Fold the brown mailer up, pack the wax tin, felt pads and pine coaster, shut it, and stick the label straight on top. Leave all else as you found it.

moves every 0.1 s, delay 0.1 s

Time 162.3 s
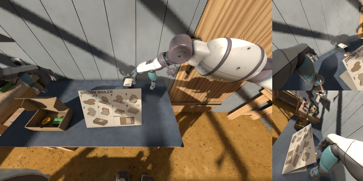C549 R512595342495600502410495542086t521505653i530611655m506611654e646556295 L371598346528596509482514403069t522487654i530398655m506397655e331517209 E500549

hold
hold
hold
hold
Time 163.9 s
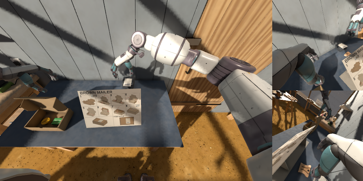C549 R477607378500600499400500492086t521505653i530611655m506611654e602563327 L371598346528596509482514403069t522487654i530398655m506397655e332517209 E500549

R489539511501495500500
R495546506
R498552502
R501554500e497525494
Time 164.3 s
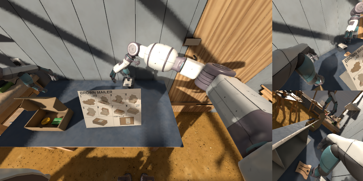C549 R473626382500600499401500485086t521505653i530611655m506611654e592572329 L371598346528596509482514403069t522487654i530398655m506397655e332517210 E500549

R500554500e497523493
R500554500e495525493
R500555499e493527493
R500554500e492526492
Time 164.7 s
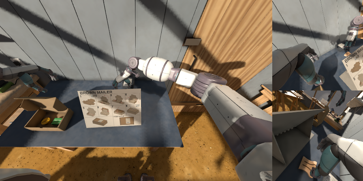C549 R473649382500600500401500485086t521505653i530611655m506611654e590583326 L371598346528596509482514403069t522487654i530398655m506397655e332517209 E500549

R500550500e491523492
R501531500
R500511500
hold
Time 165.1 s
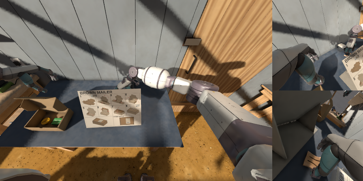C549 R473666382500600500401500485086t521505653i530611655m506611654e586592323 L371598346528596509482514403069t522487654i530398655m506397655e332517209 E500549

R500500499
hold
hold
R501507501
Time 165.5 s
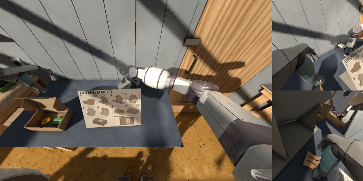C549 R473666382500600500401500486086t521505653i530611655m506611654e586592323 L371598346528596509482514403069t522487654i530398655m506397655e332517210 E500549

R501515501
R501519500
R500516501
R501515501
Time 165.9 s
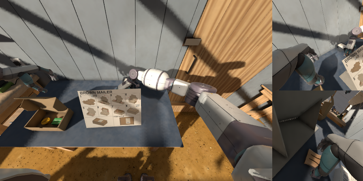C549 R473672382500600500401500486086t521505653i530611655m506611654e585595322 L371598346528596509482514403069t522487654i530398655m506397655e332517209 E500549

R500513500
R500508499
R500503500
hold
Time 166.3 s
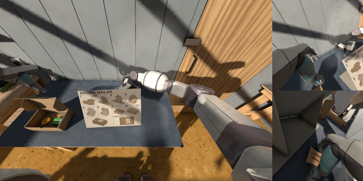C549 R473676383500600500401500486086t521505653i530611655m506611654e584598321 L371598346528596509482514403069t522487654i530398655m506397655e332517210 E500549

hold
Rt500502500i500499500m500498500
Rt500506500i500495500m500495500
Rt500509500i500492500m500491500
Rt500511500i500490500m500488500
Rt500511500i500489500m500488500
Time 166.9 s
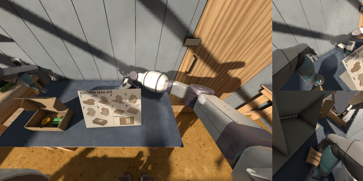C549 R473676383499600500401500486078t521509653i530607655m506607654e584598321 L371598346528596509482514403069t522487654i530398655m506397655e332517210 E500549

Rt500511500i500488500m500489500
Rt500510500i500488500m500489500
Rt500497500i500488500m500501500
Rt500503499i500499499m500500499
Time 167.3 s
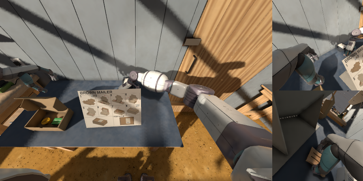C549 R473676383500600500401500486057t521518654i529597655m506595655e584598321 L371598346528596509482514403069t522487654i530398655m506397655e332517210 E500549

Rt501511499i500496499m500499499
R501501500t502519498i500495499m500495499
R500495500t502516498i500493499
R500488500t501517498i500489499m500492499e504491504
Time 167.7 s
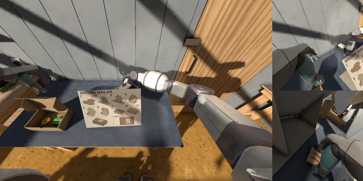C549 R473676383500600500401500486056t521519653i530596654m506595654e584598321 L371598346528596509482514403069t522487654i530398655m506397655e332517210 E500549

R500479500i500488499e506487505
R500473500e507486505
R500468500e507485505
R500467499e507485505
